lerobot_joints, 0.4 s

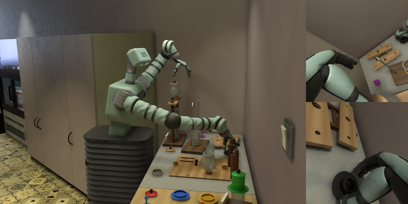R joints 77 29 -61 52 92 -54 3, 676 -65 30, 0 -1 -100, 71 70 -1, 51, tips 13 7 105, 18 71 106, 3 71 106. L joints 146 69 -81 116 154 -123 134, 378 118 452, -11 -2 -99, -96 -24 11, 81, tips 13 10 103, 18 -89 104, 3 -90 105. Torso joints 193. Base. Camera 602 -1947 697, -19 96 -20, 98 19 -3
{"right_j1.pos": 76.6, "right_j2.pos": 28.9, "right_j3.pos": -61.5, "right_j4.pos": 52.2, "right_j5.pos": 91.9, "right_j6.pos": -53.8, "right_j7.pos": 2.9, "right_grip.pos": 63, "right_thumb_x.pos": 12.8, "right_thumb_y.pos": 7.2, "right_thumb_z.pos": 105.0, "right_index_x.pos": 17.8, "right_index_y.pos": 71.0, "right_index_z.pos": 105.5, "right_middle_x.pos": 3.1, "right_middle_y.pos": 70.7, "right_middle_z.pos": 105.5, "left_j1.pos": 145.9, "left_j2.pos": 68.7, "left_j3.pos": -80.6, "left_j4.pos": 116.1, "left_j5.pos": 153.5, "left_j6.pos": -123.3, "left_j7.pos": 134.0, "left_grip.pos": 100, "left_thumb_x.pos": 12.8, "left_thumb_y.pos": 10.3, "left_thumb_z.pos": 103.3, "left_index_x.pos": 17.8, "left_index_y.pos": -89.0, "left_index_z.pos": 104.3, "left_middle_x.pos": 3.4, "left_middle_y.pos": -89.5, "left_middle_z.pos": 105.2, "t1.pos": 193.0, "forward.pos": 0.0, "left.pos": 0.0, "turn_left.pos": 0.0}

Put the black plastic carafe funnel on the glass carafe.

{"right_j1.pos": 76.0, "right_j2.pos": 28.2, "right_j3.pos": -61.4, "right_j4.pos": 51.2, "right_j5.pos": 91.5, "right_j6.pos": -52.9, "right_j7.pos": 1.9, "right_grip.pos": 56, "right_thumb_x.pos": 12.9, "right_thumb_y.pos": 10.8, "right_thumb_z.pos": 104.0, "right_index_x.pos": 17.8, "right_index_y.pos": 67.5, "right_index_z.pos": 104.5, "right_middle_x.pos": 3.2, "right_middle_y.pos": 67.9, "right_middle_z.pos": 104.5, "left_j1.pos": 145.9, "left_j2.pos": 68.7, "left_j3.pos": -80.6, "left_j4.pos": 116.1, "left_j5.pos": 153.5, "left_j6.pos": -123.3, "left_j7.pos": 134.0, "left_grip.pos": 100, "left_thumb_x.pos": 12.8, "left_thumb_y.pos": 10.3, "left_thumb_z.pos": 103.3, "left_index_x.pos": 17.8, "left_index_y.pos": -89.0, "left_index_z.pos": 104.3, "left_middle_x.pos": 3.4, "left_middle_y.pos": -89.5, "left_middle_z.pos": 105.3, "t1.pos": 193.0, "forward.pos": 0.0, "left.pos": 0.0, "turn_left.pos": 0.0}
